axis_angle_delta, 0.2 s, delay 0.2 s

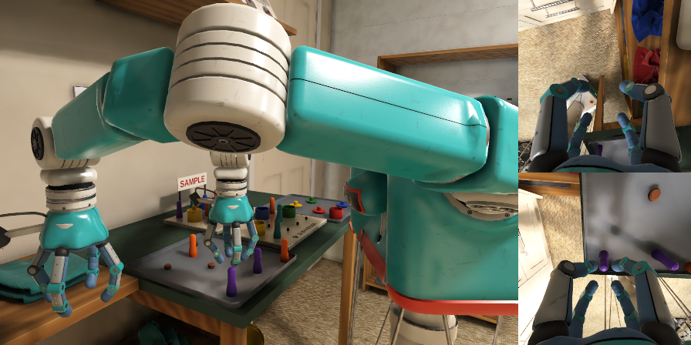R 391 32 86, 0 0 -100, -93 -38 0, 32, tips 0 -22 123, 23 0 123, 0 23 123, -23 0 123. L 576 244 111, 0 1 -100, 99 13 0, 60, tips 0 37 123, 37 0 123, 0 -37 123, -37 0 123. Base. Camera 289 676 363, 8 -98 -16, -100 -8 1

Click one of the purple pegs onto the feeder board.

right position: 0.0 0.0 -0.2; rotation: 0.72 -0.69 0.11 0.2; gripper: 3.2; thumb: 0.0 0.0 -0.1; index: 0.0 0.0 -0.1; middle: 0.0 0.0 0.0; ring: 0.0 0.0 0.0
left position: 0.0 0.0 0.0; gripper: 6.0; thumb: 0.0 0.1 0.0; index: 0.1 0.0 0.0; middle: 0.0 0.0 0.0; ring: 0.0 0.0 0.0
base: 0.0 0.0 0.0
